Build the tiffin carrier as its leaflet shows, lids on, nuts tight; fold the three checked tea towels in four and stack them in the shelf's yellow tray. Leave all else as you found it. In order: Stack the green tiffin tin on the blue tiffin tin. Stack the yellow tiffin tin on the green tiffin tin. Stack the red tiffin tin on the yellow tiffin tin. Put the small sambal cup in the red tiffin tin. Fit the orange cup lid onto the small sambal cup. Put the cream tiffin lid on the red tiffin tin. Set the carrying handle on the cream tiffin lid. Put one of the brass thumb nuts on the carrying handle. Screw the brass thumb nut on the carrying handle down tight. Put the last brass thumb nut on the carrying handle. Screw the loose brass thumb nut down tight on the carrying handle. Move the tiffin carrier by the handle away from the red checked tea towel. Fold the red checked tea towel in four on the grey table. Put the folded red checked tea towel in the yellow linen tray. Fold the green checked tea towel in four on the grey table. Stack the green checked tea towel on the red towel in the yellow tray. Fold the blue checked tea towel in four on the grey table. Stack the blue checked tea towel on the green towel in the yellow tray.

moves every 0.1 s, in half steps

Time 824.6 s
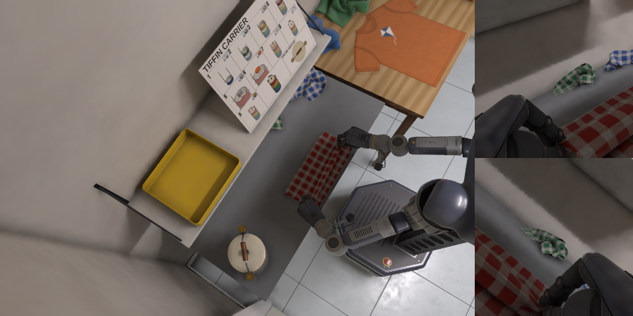C569 R561861393454587520420450534000t513539625i525548625m506552626r490543556l478542551e678807359 L522861334490581557563550440000t516460625i525450625m508453625r490457556l478458551e612813307

R484476515499498499500e486504499 L485480511499500499500
R482474519499496496500e498516545 L479474513497500497500
R476468521499494496500e496524579 L474466518496500496500
R469464520497494494500e485524579 L469462522495500494500
R463458522498496491500 L466460522495500494500
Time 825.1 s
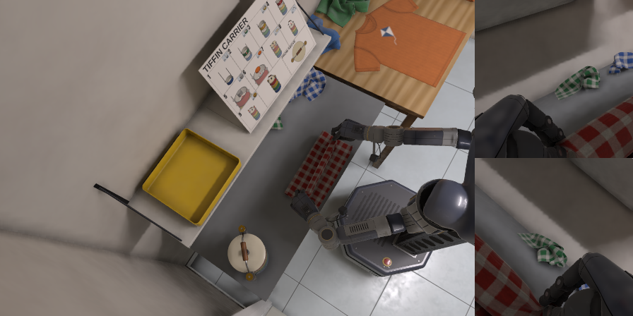C569 R555853398457588517417453532000t513539625i525548625m506552626r490543556l478542551e676811371 L516853338493584554564546439000t516460625i525450625m508453625r490457556l478458551e609814303

R463458522498496491500 L465460521496500496500
R466462522496496493500 L465462521496500496500
R468464521497496494500 L466464522496500496500
R468466521497498494500 L466466522496500496500
R469468522497500494500 L468468521496500496500
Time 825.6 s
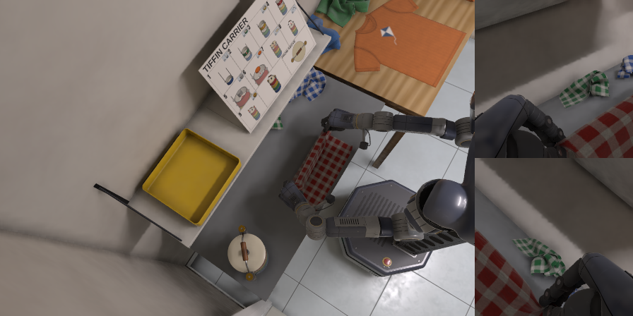C569 R545843404463592514413460530000t513539625i525548625m506552626r490543556l478542551e664815380 L506843345497586551566540436000t516460625i525450625m508453625r490457556l478458551e599816296

R469470522499500496500 L468470521496500496500
R469472522499500496500 L468472521497498497500
R469472522499500496500 L469472522497498497500
R476478519499500496500 L475476517497500497500
R493494507 L493492504
